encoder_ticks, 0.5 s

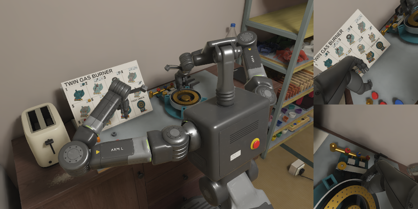R joints 128 34 -119 106 81 -72 92, 535 -151 97, -14 5 -99, 93 -33 -15, 0, tips 14 39 124, 24 51 126, 6 52 125, -10 43 56, -22 42 51. L joints 104 74 -71 132 81 -80 44, 422 252 168, 0 0 -100, -97 26 0, 34, tips 15 -23 124, 23 -71 126, 6 -71 126, -10 -40 66, -22 -39 60. Torso joints 186. Base. Camera -426 557 847, 71 -40 -59, -53 -85 -5
3507,2434,696,3250,2967,1234,3090,0,14,39,124,24,51,126,6,52,125,-10,43,56,-22,42,51,3231,2891,1238,3545,2972,1142,2547,34,15,-23,124,23,-71,126,6,-71,126,-10,-40,66,-22,-39,60,186,0,0,2048

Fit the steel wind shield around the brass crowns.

3517,2436,705,3245,2984,1222,3076,13,15,32,124,24,60,125,6,61,125,-10,42,58,-22,41,53,3231,2891,1238,3545,2972,1142,2547,33,15,-22,124,23,-72,126,6,-71,125,-10,-40,66,-21,-39,60,186,0,0,2048
